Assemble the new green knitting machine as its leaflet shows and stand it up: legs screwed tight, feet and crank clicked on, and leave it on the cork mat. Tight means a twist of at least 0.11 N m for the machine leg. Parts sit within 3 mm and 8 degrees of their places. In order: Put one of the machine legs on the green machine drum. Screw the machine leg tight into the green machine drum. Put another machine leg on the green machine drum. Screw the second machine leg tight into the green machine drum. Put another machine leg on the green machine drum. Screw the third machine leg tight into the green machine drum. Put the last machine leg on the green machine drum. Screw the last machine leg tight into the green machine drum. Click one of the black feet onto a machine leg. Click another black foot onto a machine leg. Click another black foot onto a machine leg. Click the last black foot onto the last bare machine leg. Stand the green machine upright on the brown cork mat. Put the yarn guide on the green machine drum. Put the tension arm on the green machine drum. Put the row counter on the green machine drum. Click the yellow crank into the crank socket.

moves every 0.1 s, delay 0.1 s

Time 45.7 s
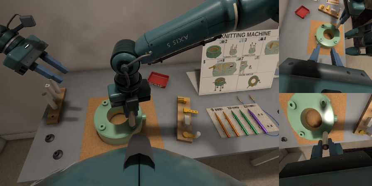C549 R493599312500600496599500514019e559511310 L438573334564577501501500400036e375557269 E500549

R499501500501559500500
R500501500501559500500
R500501500500559500500
R500501500500559500500
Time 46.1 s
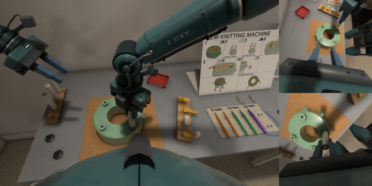C549 R493599313498600497575500434019e557504308 L438573334564577501501500400036e375557269 E500549

R500501500500547500500
R500501500500522500500
R501500500500506500500
hold
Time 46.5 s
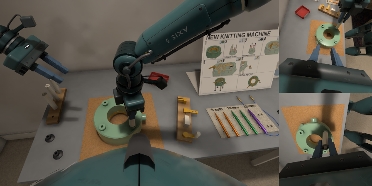C549 R492599313497600499531500405019e553499305 L438573334564577501501500400036e375557269 E500549

hold
R500500500500499500510
hold
hold
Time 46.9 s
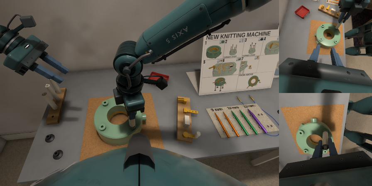C549 R493599313497600499531500405024e554499305 L438573334564577501501500400036e375557269 E500549

R500500500
R500500500501488500500
R500500500501467500500
R500500500500451500500
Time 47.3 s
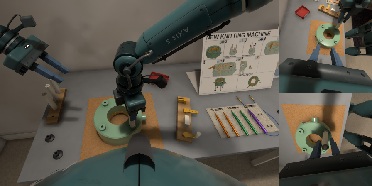C549 R493600313497600499543500410029e554499305 L438573334564577501501500400036e375557269 E500549

R500500500500446500500
R500500500500445500500
R500500500500444500500
R501500500500444499500
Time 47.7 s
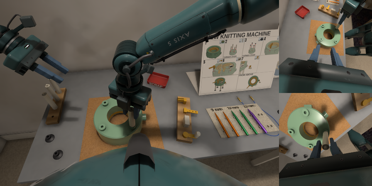C549 R493600312499600497594500467029e558506308 L438573334564577501501500400036e375557269 E500549

R501500500500446499500
R500500500500445500500e502509503
R500500500500445500500
R501500500500445500500
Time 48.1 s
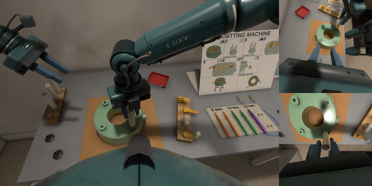C549 R493599313501600497589500545029e559511311 L438573334564577501501500400036e375557269 E500549

R501500500500445500500
R501500500500445500500
R500500500500445500500e501506502
R500500501500458500500
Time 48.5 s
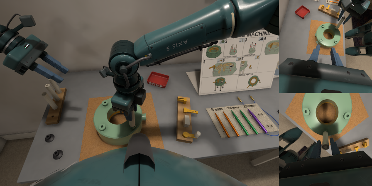C549 R493599313503600499529500596029e561515312 L438573334564577501501500400036e375557269 E500549

R499500500500478500500
R500500500
hold
hold
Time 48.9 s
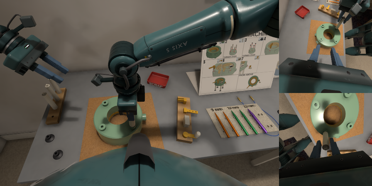C549 R493599313503600500500500600029e561517312 L438573334564577501501500400036e375557269 E500549

R500500500500500500482
hold
hold
hold
R500500500500511500500
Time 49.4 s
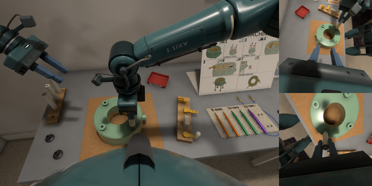C549 R493599313503600500500500600019e561517312 L438573334564577501501500400036e375557269 E500549

R500501500500531500500
R500501500500545500500
R500501499500549500500
R499502499500550500500e497491497
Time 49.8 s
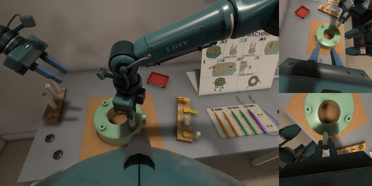C549 R493599313503600498537500593019e561516312 L438573334564577501501500400036e374557269 E500549

R499502499500550500500
R499502500500550500500
R499502500500549501500
R499502500500543501500
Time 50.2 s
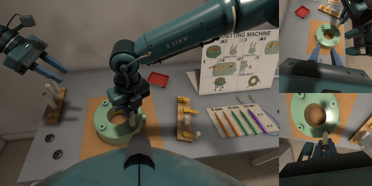C549 R493599313502600497590500545019e560512311 L438573334564577501501500400036e374557269 E500549

R499502500500533500500
R499502500500524500500
R499502500500521501500
R499502500500521501500
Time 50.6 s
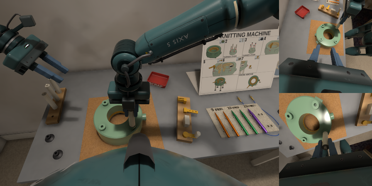C549 R493599313500600496600500495019e559509310 L438573334564577501501500400036e374557269 E500549

R499502500500521500500
R499502500500516500500
R500502500500508501500
hold
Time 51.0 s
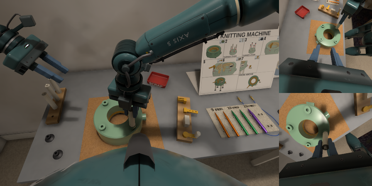C549 R493599313499600496594500467019e558508309 L438573334564577501501500400036e374557269 E500549

hold
hold
R499502500500501500500
R499502500500508500500e496495498
R499502500500515501500
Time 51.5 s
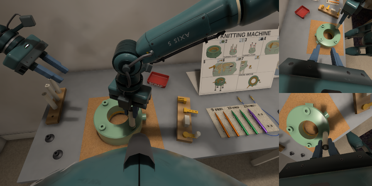C549 R493599313499600496593500464019e558507309 L438573334564577501501500400036e374557269 E500549

R500503500501518500500
R499503500500519500500
R500503500500519501500
R499503500501519501500
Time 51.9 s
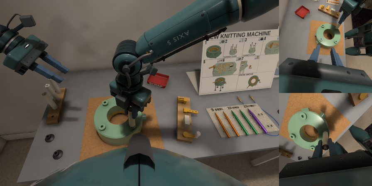C549 R493599313498600497581499442019e557505308 L438573334564577501501500400036e374557269 E500549

R499503500500520500500
R499503500500520500500
R500503500500519501500
R500503500500519501500
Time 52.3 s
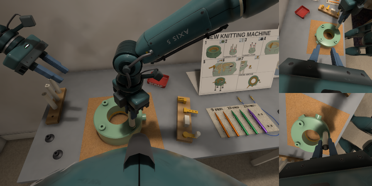C549 R493599313498600498561500421019e556502307 L438573334564577501501500400036e374557269 E500549

R499503500500519500500
R499503500500520500500
R500503500500519501500
R500503500501518500500
